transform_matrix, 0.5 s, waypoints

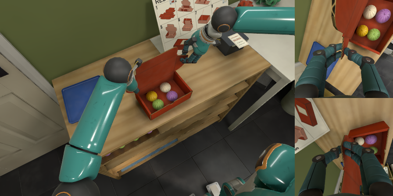R 629 -20 963, 33 23 -91, -93 24 -28, 0, tips 0 -9 145, 12 6 146, -12 8 147. L 600 242 964, 38 -15 -91, -85 -43 -29, 0, tips 0 7 145, 12 -8 146, -12 -9 146. Base. Camera 223 304 1531, 46 -16 -88, -41 -91 -5
right matrix: -0.157 -0.929 0.334 0.629 -0.942 0.243 0.233 -0.020 -0.298 -0.278 -0.913 0.963; gripper: 0.000; thumb: 0.000 -0.009 0.145; index: 0.012 0.006 0.146; middle: -0.012 0.008 0.147
left matrix: 0.354 -0.853 0.384 0.600 -0.889 -0.435 -0.147 0.242 0.292 -0.290 -0.912 0.964; gripper: 0.000; thumb: 0.000 0.007 0.145; index: 0.012 -0.008 0.146; middle: -0.012 -0.009 0.146
base: 0.000 0.000 0.000

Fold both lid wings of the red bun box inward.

right matrix: -0.475 -0.795 0.379 0.611 -0.796 0.571 0.201 -0.012 -0.376 -0.206 -0.904 0.962; thumb: 0.000 0.002 0.140; index: 0.012 0.001 0.144; middle: -0.012 -0.003 0.143
left matrix: 0.632 -0.649 0.424 0.584 -0.676 -0.729 -0.108 0.231 0.379 -0.218 -0.899 0.962; thumb: 0.000 -0.004 0.141; index: 0.012 0.000 0.143; middle: -0.012 0.002 0.142
